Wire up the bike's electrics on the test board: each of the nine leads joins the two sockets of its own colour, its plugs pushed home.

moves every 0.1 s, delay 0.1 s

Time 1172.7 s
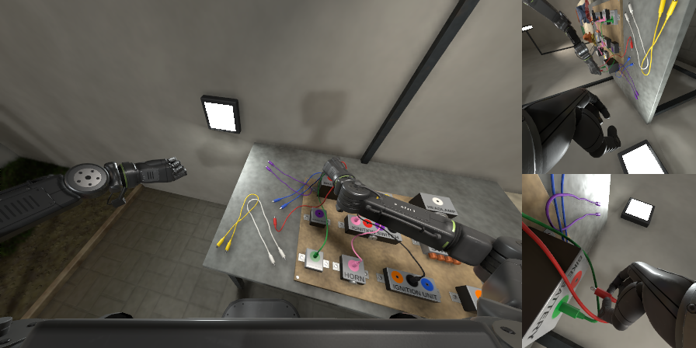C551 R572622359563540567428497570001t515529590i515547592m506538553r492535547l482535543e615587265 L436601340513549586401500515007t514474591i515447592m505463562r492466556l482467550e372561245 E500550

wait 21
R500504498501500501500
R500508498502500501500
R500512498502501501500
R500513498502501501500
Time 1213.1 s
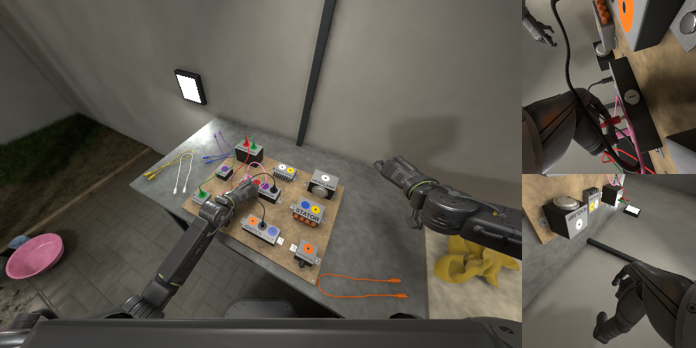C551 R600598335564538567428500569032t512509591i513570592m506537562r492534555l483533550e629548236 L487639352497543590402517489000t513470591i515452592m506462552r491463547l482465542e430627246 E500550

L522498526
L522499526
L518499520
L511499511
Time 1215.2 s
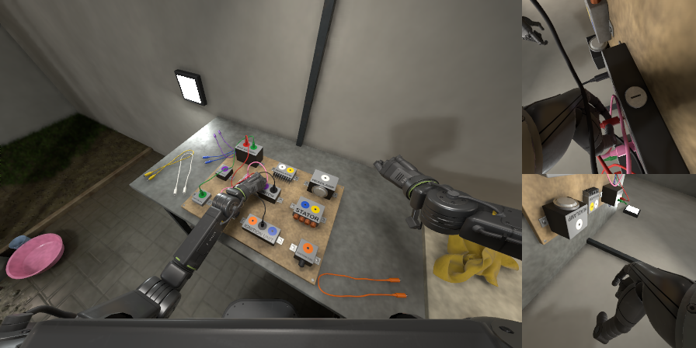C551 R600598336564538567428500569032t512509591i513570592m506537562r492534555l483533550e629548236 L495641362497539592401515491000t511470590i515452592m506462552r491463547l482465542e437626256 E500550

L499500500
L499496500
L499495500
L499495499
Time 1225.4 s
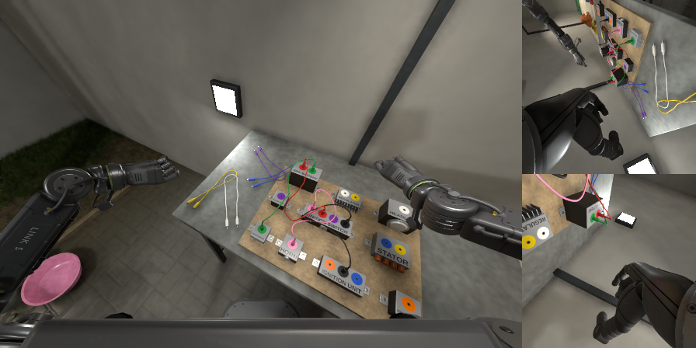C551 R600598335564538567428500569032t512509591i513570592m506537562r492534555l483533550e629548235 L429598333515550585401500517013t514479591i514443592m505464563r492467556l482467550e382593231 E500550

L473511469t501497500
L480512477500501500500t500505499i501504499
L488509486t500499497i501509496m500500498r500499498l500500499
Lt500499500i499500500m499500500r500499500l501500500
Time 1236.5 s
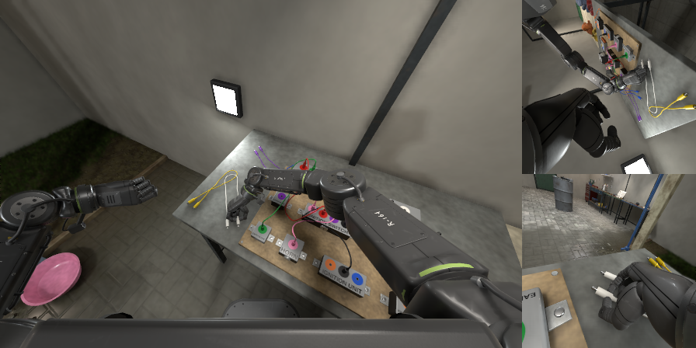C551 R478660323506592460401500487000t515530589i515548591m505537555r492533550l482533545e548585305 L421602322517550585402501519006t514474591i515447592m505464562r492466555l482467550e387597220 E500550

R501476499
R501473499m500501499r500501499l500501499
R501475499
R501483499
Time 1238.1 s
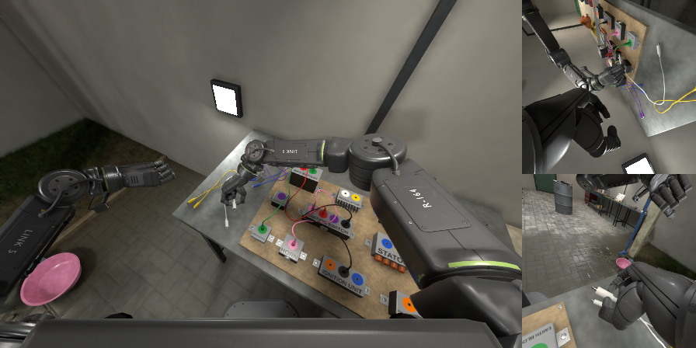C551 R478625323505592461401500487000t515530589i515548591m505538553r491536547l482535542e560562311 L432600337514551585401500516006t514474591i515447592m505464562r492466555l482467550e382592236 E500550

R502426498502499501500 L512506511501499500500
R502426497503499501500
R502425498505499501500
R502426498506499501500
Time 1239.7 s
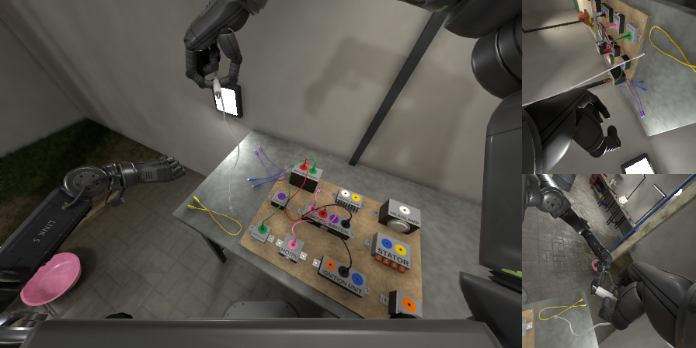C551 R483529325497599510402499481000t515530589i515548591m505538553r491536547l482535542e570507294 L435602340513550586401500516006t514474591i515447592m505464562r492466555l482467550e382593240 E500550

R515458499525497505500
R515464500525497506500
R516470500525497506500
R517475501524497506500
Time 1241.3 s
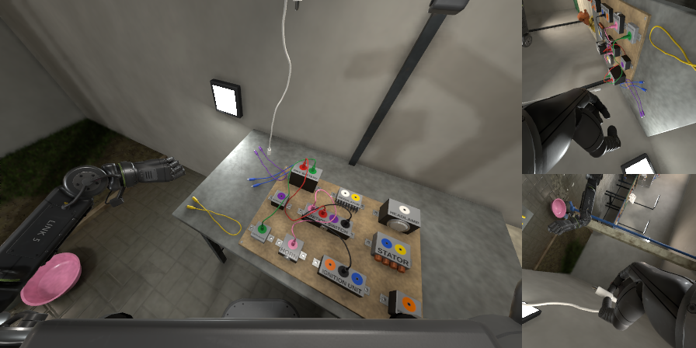C551 R515503335469536588405498467000t515530589i515548591m505538553r491536547l482535542e609519275 L434602341513550586401499516006t514474591i515447592m505464562r492466555l482467550e382593240 E500550

R531493509503500501500
R523495506
R514497503
hold
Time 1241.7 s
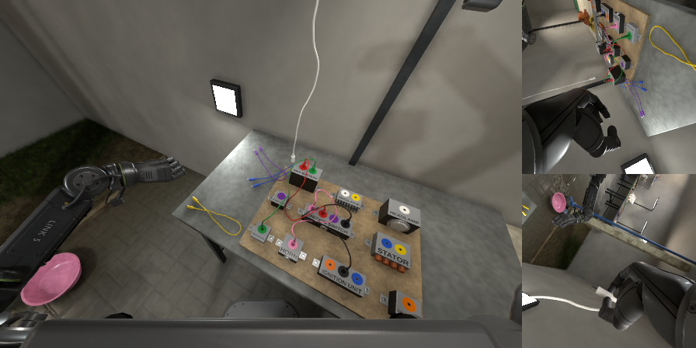C551 R524501338468533589406498467000t515530589i515548591m505538553r491536547l482535542e612523273 L434602341513550586401499516006t514474591i515447592m505464562r492466555l482467550e382593240 E500550

R502499499
hold
L500499499
hold
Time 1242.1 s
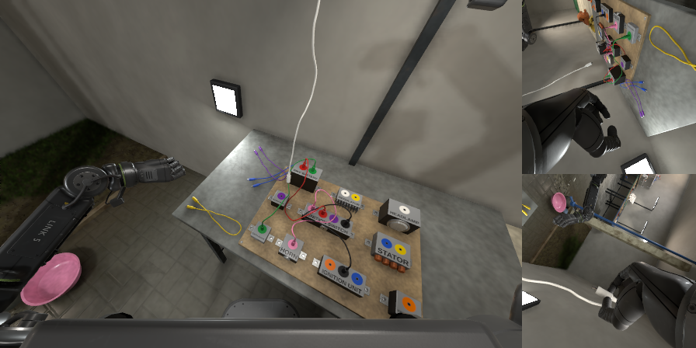C551 R524501338469533589406498467000t515530589i515548591m505538553r491536547l482535542e613523273 L434602341513550586401499516006t514474591i515447592m505464562r492466555l482467550e382593240 E500550

hold
hold
hold
hold
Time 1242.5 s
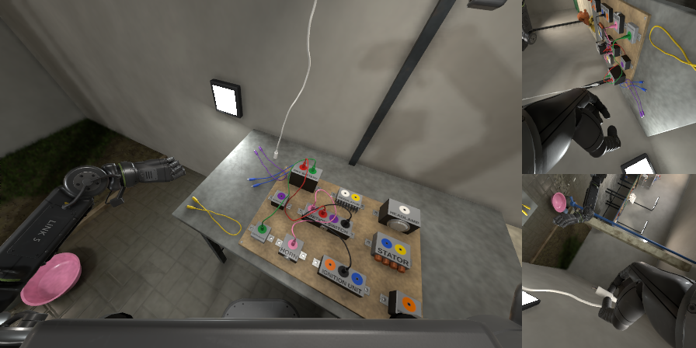C551 R524501338469533589405498467000t515530589i515548591m505538553r491536547l482535542e613523273 L434602341513550586401499516006t514474591i515447592m505464562r492466555l482467550e382593240 E500550

hold
hold
hold
hold
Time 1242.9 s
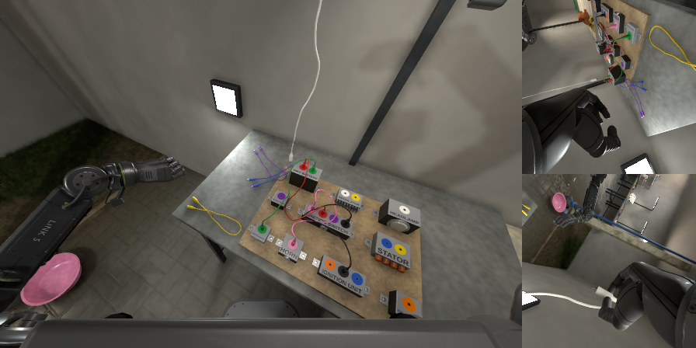C551 R524501338469533589405498467000t515530589i515548591m505538553r491536547l482535542e613523273 L434602341513550586401499516006t514474591i515447592m505464562r492466555l482467550e382593240 E500550

hold
hold
hold
hold
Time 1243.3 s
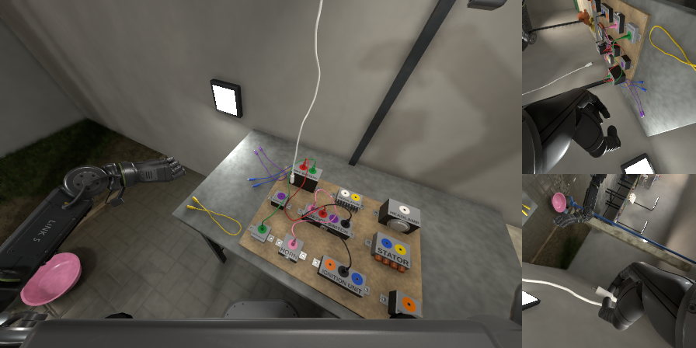C551 R524501338469533589405498467000t515530589i515548591m505538553r491536547l482535542e613523273 L434602341513550586401499516006t514474591i515447592m505464562r492466555l482467550e382593240 E500550

hold
hold
hold
hold
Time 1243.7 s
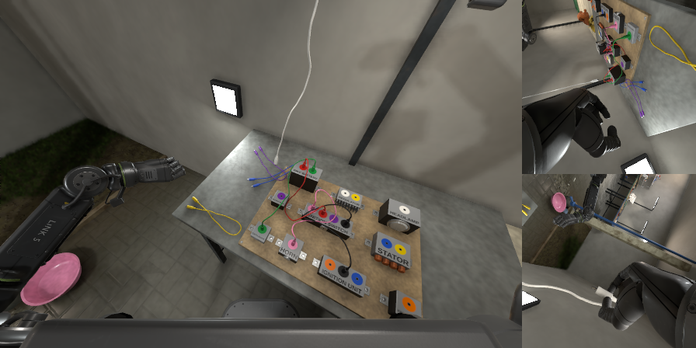C551 R524501338469533589405498467000t515530589i515548591m505538553r491536547l482535542e613523273 L434602341513550586401499516006t514474591i515447592m505464562r492466555l482467550e382593240 E500550

hold
hold
hold
hold
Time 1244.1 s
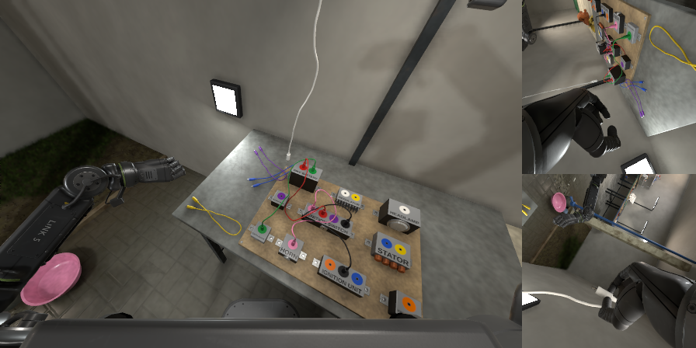C551 R524501338469533589405498467000t515530589i515548591m505538553r491536547l482535542e613523273 L434602341513550586401499516006t514474591i515447592m505464562r492466555l482467550e382593240 E500550

hold
hold
hold
hold
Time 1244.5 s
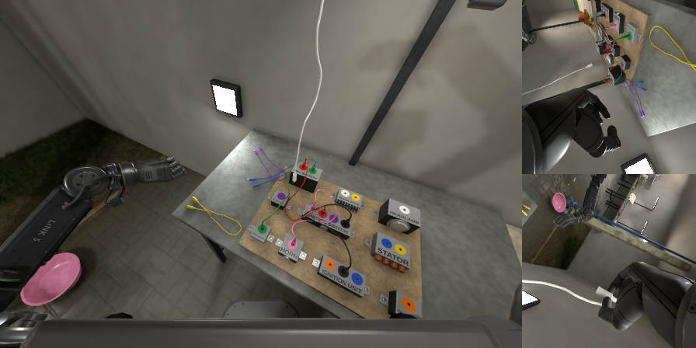C551 R524501338469533589405498467000t515530589i515548591m505538553r491536547l482535542e613523273 L434602341513550586401499516006t514474591i515447592m505464562r492466555l482467550e382593240 E500550

hold
hold
hold
hold
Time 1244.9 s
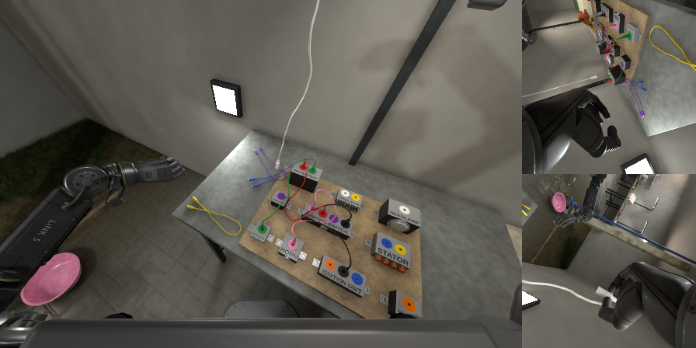C551 R524501338469533589405498467000t515530589i515548591m505538553r491536547l482535542e613523273 L434602341513550586401499516006t514474591i515447592m505464562r492466555l482467550e382593240 E500550

hold
hold
hold
hold
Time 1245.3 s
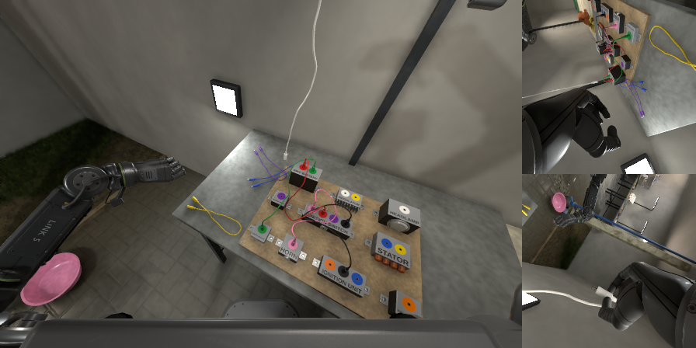C551 R524501338469533589405498467000t515530589i515548591m505538553r491536547l482535542e613523273 L434602341513550586401499516006t514474591i515447592m505464562r492466555l482467550e382593240 E500550

hold
hold
hold
hold
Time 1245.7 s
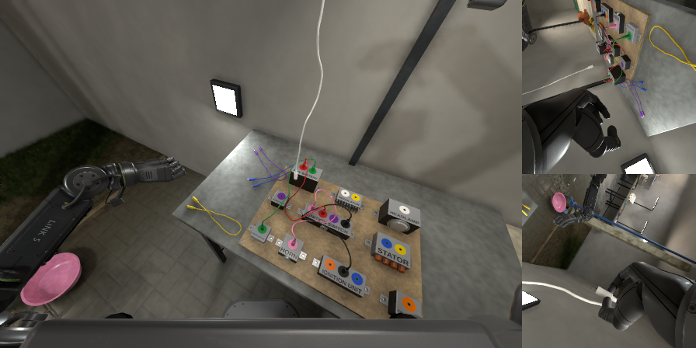C551 R524501338469533589405498467000t515530589i515548591m505538553r491536547l482535542e613523273 L434602341513550586401499516006t514474591i515447592m505464562r492466555l482467550e382593240 E500550

hold
hold
hold
hold
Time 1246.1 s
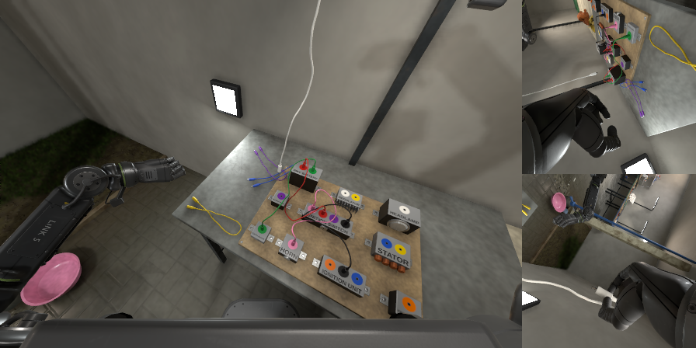C551 R524501338469533589405498467000t515530589i515548591m505538553r491536547l482535542e613523273 L434602341513550586401499516006t514474591i515447592m505464562r492466555l482467550e382593240 E500550

hold
hold
hold
hold
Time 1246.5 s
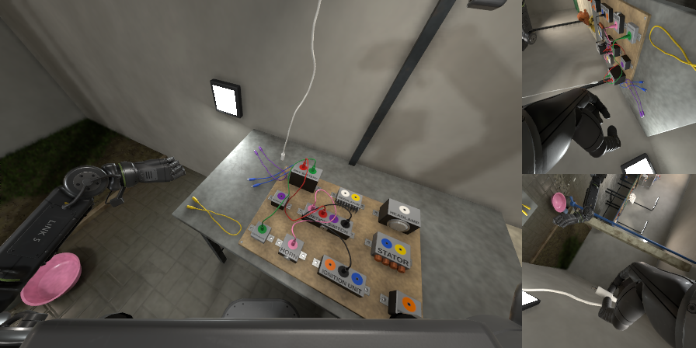C551 R524501338469533589405498467000t515530589i515548591m505538553r491536547l482535542e613523273 L434602341513550586401499516006t514474591i515447592m505464562r492466555l482467550e382593240 E500550

hold
hold
hold
hold
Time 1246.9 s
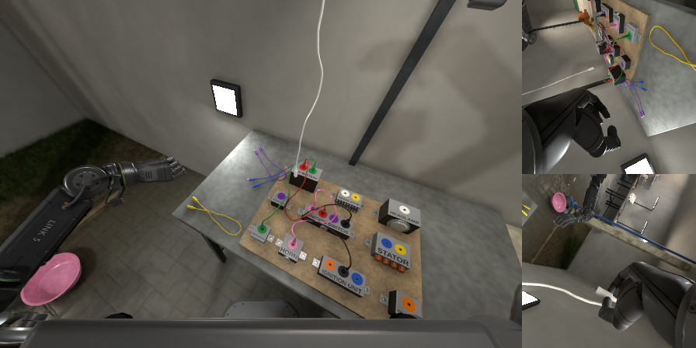C551 R524501338469533589405498467000t515530589i515548591m505538553r491536547l482535542e613523273 L434602341513550586401499516006t514474591i515447592m505464562r492466555l482467550e382593240 E500550

hold
hold
hold
hold
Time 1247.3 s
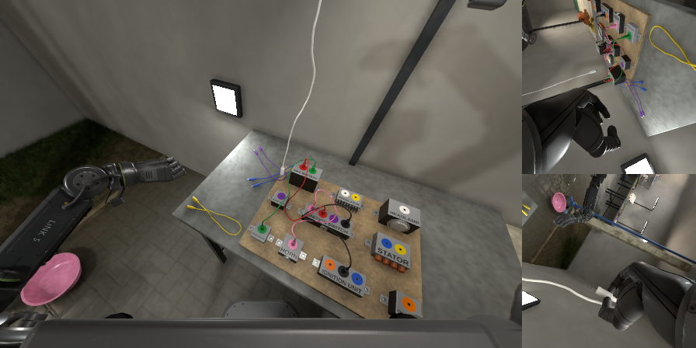C551 R524501338469533589405498467000t515530589i515548591m505538553r491536547l482535542e613523273 L434602341513550586401499516006t514474591i515447592m505464562r492466555l482467550e382593240 E500550

hold
hold
hold
hold
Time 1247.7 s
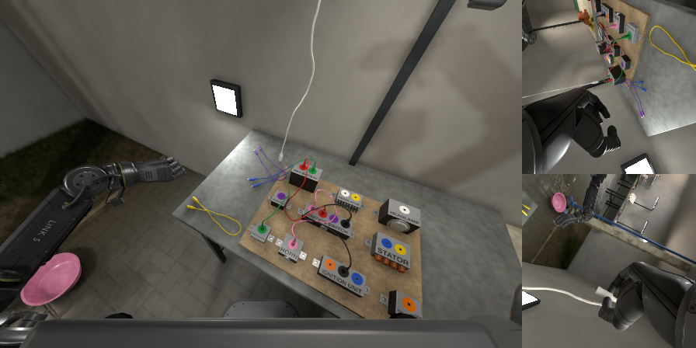C551 R524501338469533589405498467000t515530589i515548591m505538553r491536547l482535542e613523273 L434602341513550586401499516006t514474591i515447592m505464562r492466555l482467550e382593240 E500550

hold
hold
hold
hold
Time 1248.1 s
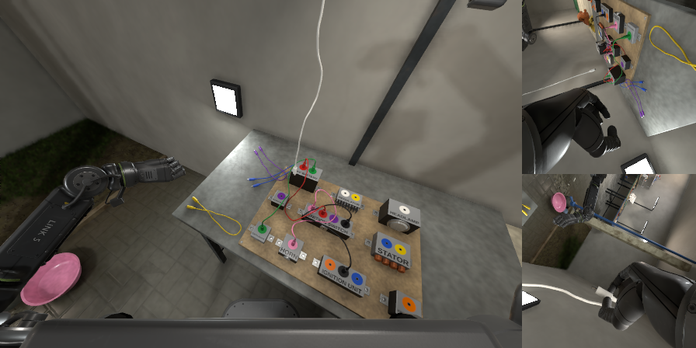C551 R524501338469533589405498467000t515530589i515548591m505538553r491536547l482535542e613523273 L434602341513550586401499516006t514474591i515447592m505464562r492466555l482467550e382593240 E500550

hold
hold
hold
hold
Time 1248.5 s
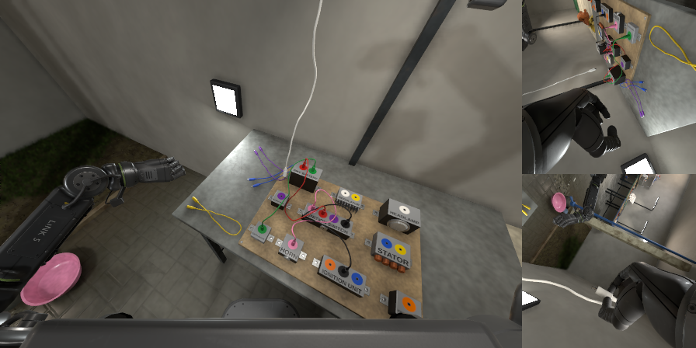C551 R524501338469533589405498467000t515530589i515548591m505538553r491536547l482535542e613523273 L434602341513550586401499516006t514474591i515447592m505464562r492466555l482467550e382593240 E500550

hold
hold
hold
hold
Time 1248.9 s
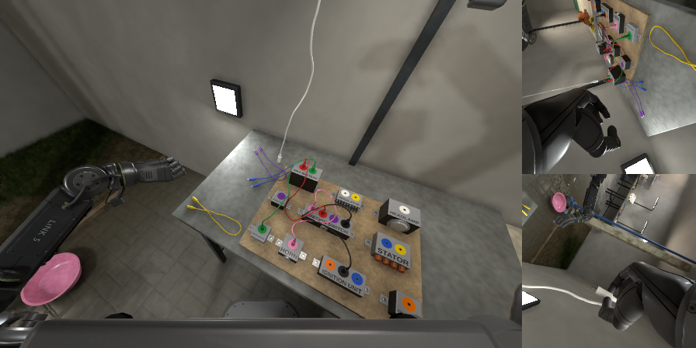C551 R524501338469533589405498467000t515530589i515548591m505538553r491536547l482535542e613523273 L434602341513550586401499516006t514474591i515447592m505464562r492466555l482467550e382593240 E500550

hold
hold
hold
hold
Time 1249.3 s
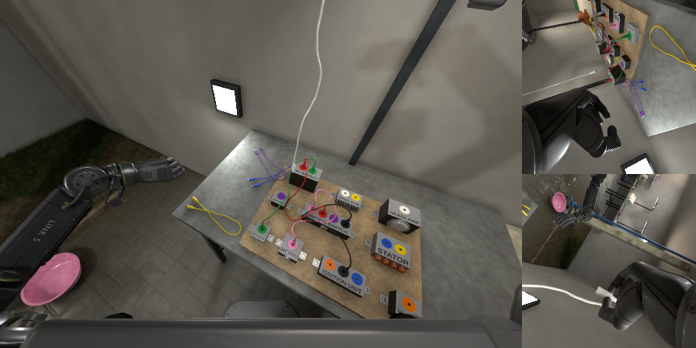C551 R524501338469533589405498467000t515530589i515548591m505538553r491536547l482535542e613523273 L434602341513550586401499516006t514474591i515447592m505464562r492466555l482467550e382593240 E500550

hold
hold
hold
hold
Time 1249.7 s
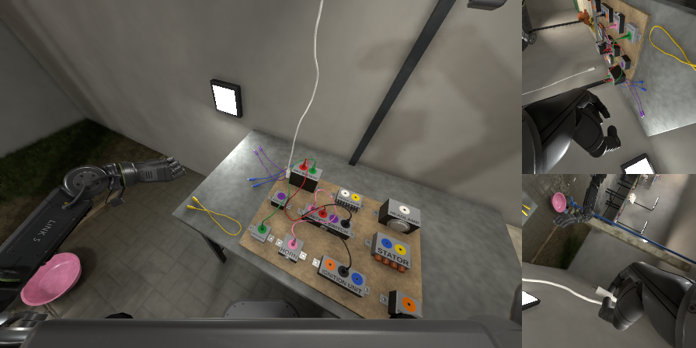C551 R524501338469533589405498467000t515530589i515548591m505538553r491536547l482535542e613523273 L434602341513550586401499516006t514474591i515447592m505464562r492466555l482467550e382593240 E500550

hold
hold
hold
hold
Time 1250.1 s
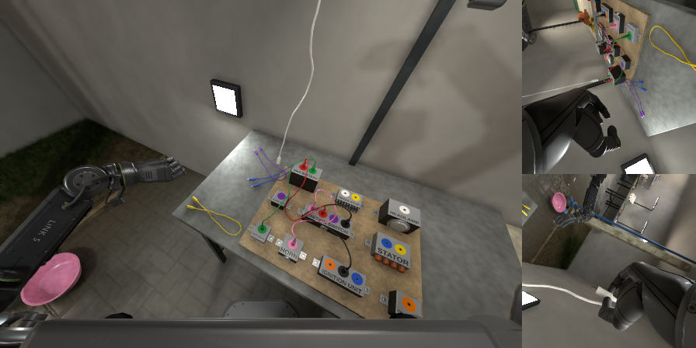C551 R524501338469533589405498467000t515530589i515548591m505538553r491536547l482535542e613523273 L434602341513550586401499516006t514474591i515447592m505464562r492466555l482467550e382593240 E500550

hold
hold
hold
hold
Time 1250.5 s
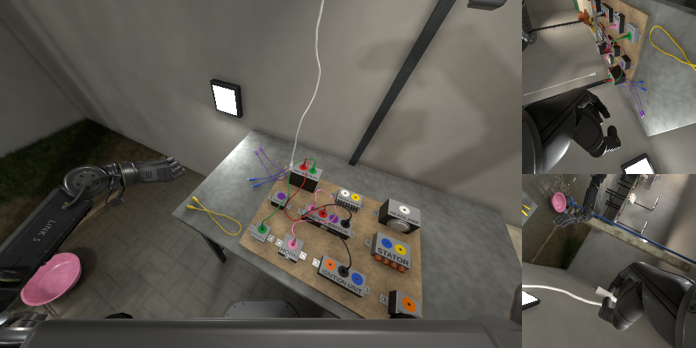C551 R524501338469533589405498467000t515530589i515548591m505538553r491536547l482535542e613523273 L434602341513550586401499516006t514474591i515447592m505464562r492466555l482467550e382593240 E500550

hold
hold
hold
hold
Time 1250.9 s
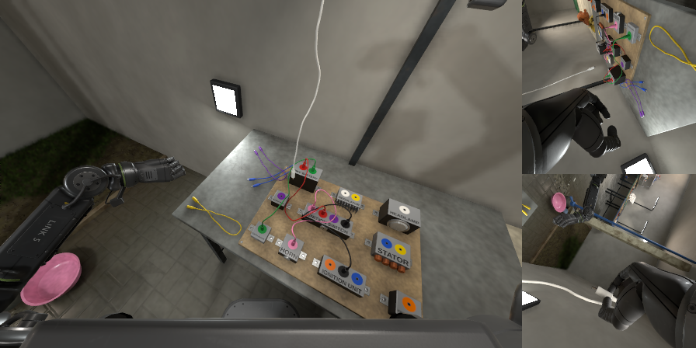C551 R524501338469533589405498467000t515530589i515548591m505538553r491536547l482535542e613523273 L434602341513550586401499516006t514474591i515447592m505464562r492466555l482467550e382593240 E500550

hold
hold
hold
hold
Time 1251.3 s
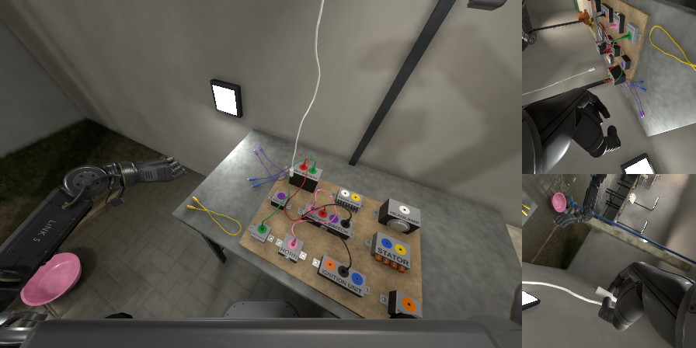C551 R524501338469533589405498467000t515530589i515548591m505538553r491536547l482535542e613523273 L434602341513550586401499516006t514474591i515447592m505464562r492466555l482467550e382593240 E500550

hold
hold
hold
hold
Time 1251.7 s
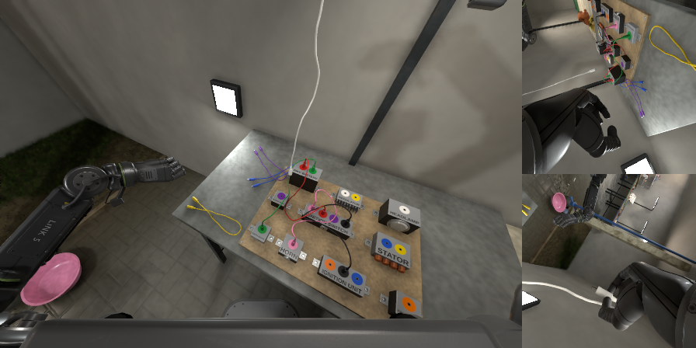C551 R524501338469533589405498467000t515530589i515548591m505538553r491536547l482535542e613523273 L434602341513550586401499516006t514474591i515447592m505464562r492466555l482467550e382593240 E500550

hold
hold
hold
hold
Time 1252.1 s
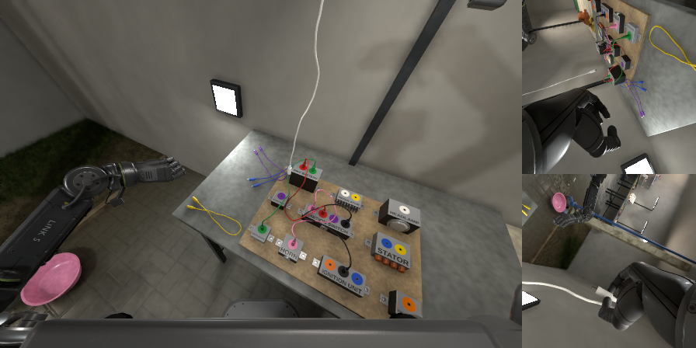C551 R524501338469533589405498467000t515530589i515548591m505538553r491536547l482535542e613523273 L434602341513550586401499516006t514474591i515447592m505464562r492466555l482467550e382593240 E500550

hold
hold
hold
hold
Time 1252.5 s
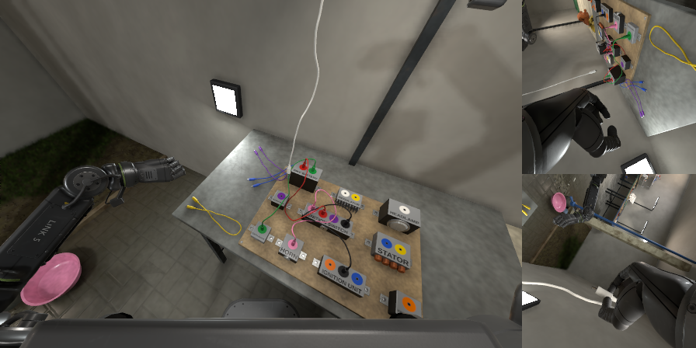C551 R524501338469533589405498467000t515530589i515548591m505538553r491536547l482535542e613523273 L434602341513550586401499516006t514474591i515447592m505464562r492466555l482467550e382593240 E500550

hold
hold
hold
hold
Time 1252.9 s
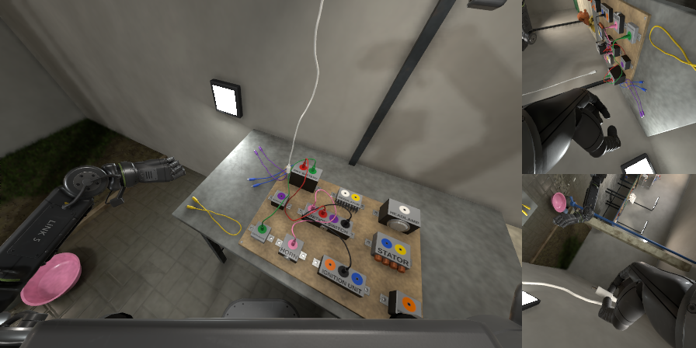C551 R524501338469533589405498467000t515530589i515548591m505538553r491536547l482535542e613523273 L434602341513550586401499516006t514474591i515447592m505464562r492466555l482467550e382593240 E500550

hold
hold
hold
hold
hold
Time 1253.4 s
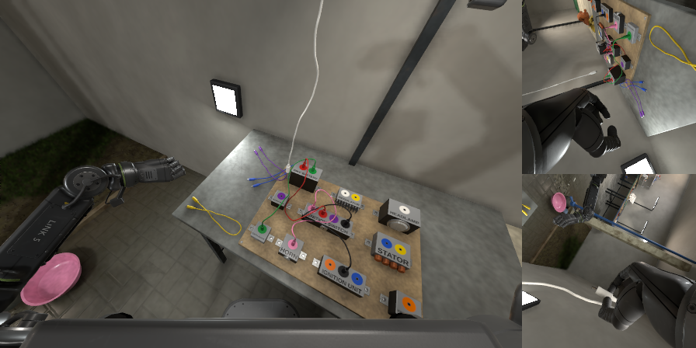C551 R524501338469533589405498467000t515530589i515548591m505538553r491536547l482535542e613523273 L434602341513550586401499516006t514474591i515447592m505464562r492466555l482467550e382593240 E500550

hold
L505496498500503500500t500501500i500499500
L512493498500506499500
L524489496500511499500
L537487496501515499500
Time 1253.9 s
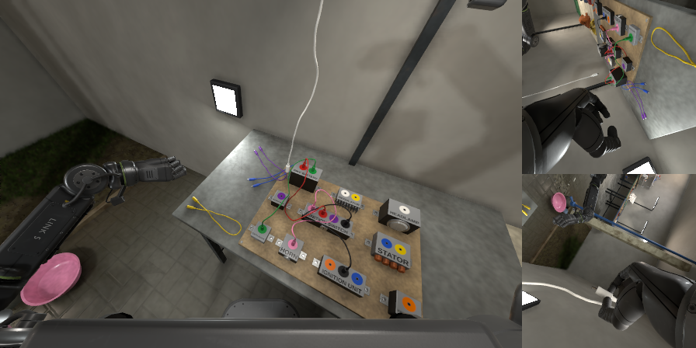C551 R524501338469533589405498467000t515530589i515548591m505538553r491536547l482535542e613523273 L438600340518550585402500521007t514475591i515446592m505464562r492466555l482467550e382593243 E500550

L551487494501519499500
L561488494501520498500
L567490493501521498500
L570492493501520498500
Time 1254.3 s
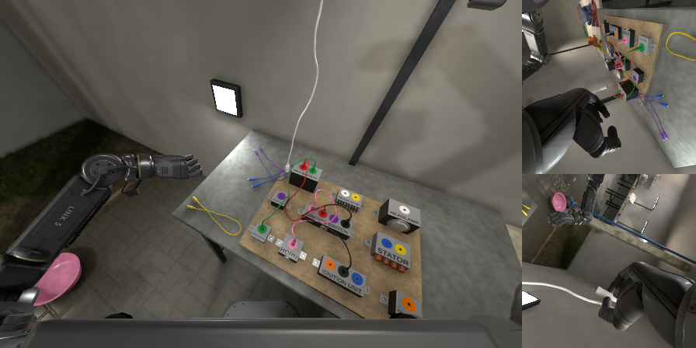C551 R524501338469533589405498467000t515530589i515548591m505538553r491536547l482535542e613523273 L456596339536549579409501541008t514475591i515446592m505464562r492466555l482467550e386596253 E500550

L571495493501520498500
L572497494500520498500
L572500494500520498500e544519543
L572502495500520498500
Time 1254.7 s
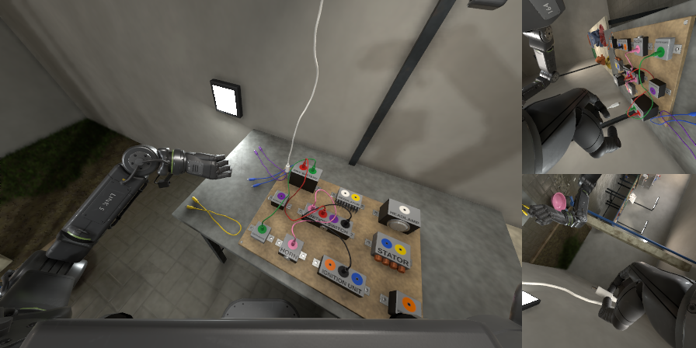C551 R524501338469533589405498467000t515530589i515548591m505538553r491536547l482535542e612523273 L480595337554548569420503560008t514475591i515446592m505464562r492466555l482467550e398601268 E500550

L571505497500520498500
L570507500500521498500
L564509503500519498500
L555509506500517498500
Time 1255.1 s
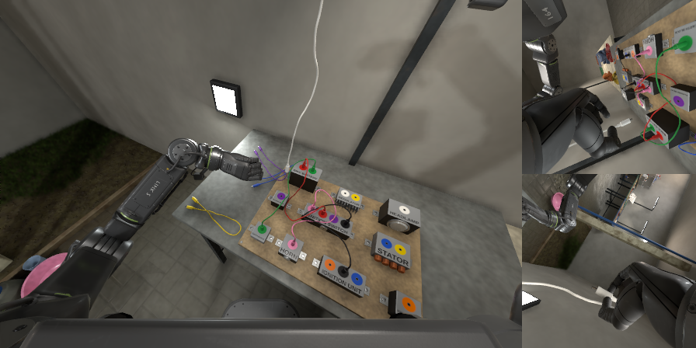C551 R524501338469533589405498467000t515530589i515548591m505538553r491536547l482535542e612523273 L503598336570547555436504577008t514475591i515446592m505464562r492466555l482467550e414605281 E500550

L542507508500512498500
L530504509500507499500
L517501506
hold
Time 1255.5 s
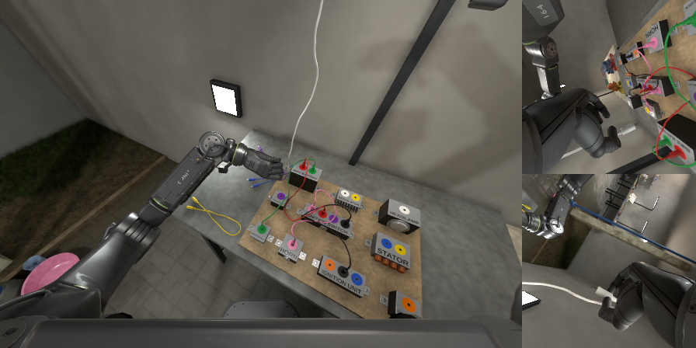C551 R524501338469533589405498467000t515530589i515548591m505538553r491536547l482535542e612523273 L515600339576546547445505584008t514475591i515446592m505464562r492466555l482467550e425604287 E500550

hold
hold
L499500499
hold
L500502500
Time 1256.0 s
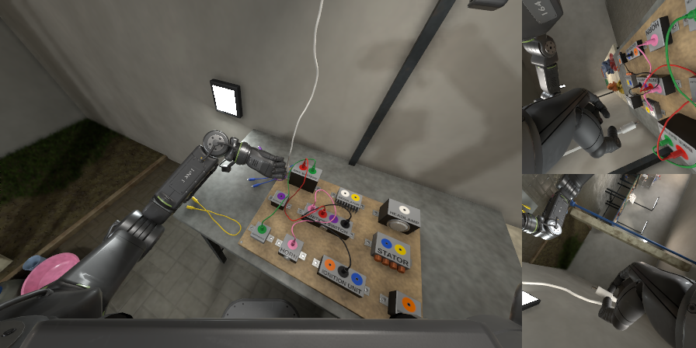C551 R524501338469533589405498467000t515530589i515548591m505538553r491536547l482535542e612523273 L516600339576546547445505584008t514475591i515446592m505464562r492466555l482467550e425604288 E500550

L502507501
L504511503501500499500
L508514506
Rt501515492i503486491 L511512508
